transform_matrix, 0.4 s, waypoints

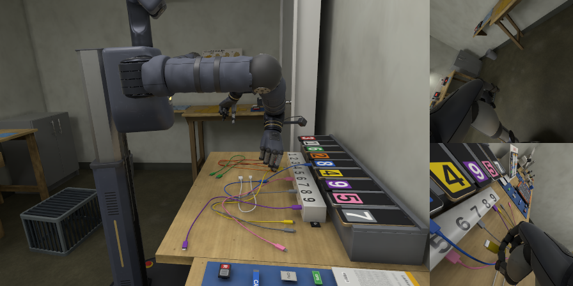R 457 -167 77, -20 3 -98, -16 -99 0, 0, tips 17 38 107, 19 51 108, 7 45 62, -10 43 56, -22 42 51. L 389 413 144, -18 -7 -98, 34 -94 0, 71, tips 15 12 123, 15 -104 124, 6 -43 74, -10 -40 67, -21 -39 60. Base. Camera 207 -1006 432, 7 96 -28, 99 -9 -5
right matrix: 0.968 -0.158 -0.196 0.457 -0.156 -0.987 0.027 -0.167 -0.198 0.005 -0.980 0.077; gripper: 0.000; thumb: 0.017 0.038 0.107; index: 0.019 0.051 0.108; middle: 0.007 0.045 0.062; ring: -0.010 0.043 0.056; little: -0.022 0.042 0.051
left matrix: 0.922 0.344 -0.178 0.389 0.338 -0.939 -0.067 0.413 -0.190 0.002 -0.982 0.144; gripper: 0.071; thumb: 0.015 0.012 0.123; index: 0.015 -0.104 0.124; middle: 0.006 -0.043 0.074; ring: -0.010 -0.040 0.067; little: -0.021 -0.039 0.060
base: 0.000 0.000 0.000

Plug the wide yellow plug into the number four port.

right matrix: 0.967 -0.162 -0.195 0.473 -0.159 -0.987 0.030 -0.078 -0.197 0.002 -0.980 0.065; gripper: 0.001; thumb: 0.021 0.058 0.094; index: 0.023 0.033 0.094; middle: 0.007 0.045 0.063; ring: -0.011 0.043 0.056
left matrix: 0.922 0.345 -0.178 0.388 0.338 -0.939 -0.068 0.414 -0.190 0.003 -0.982 0.144; gripper: 0.072; index: 0.016 -0.106 0.124; middle: 0.007 -0.044 0.075; ring: -0.010 -0.039 0.067; little: -0.021 -0.039 0.059
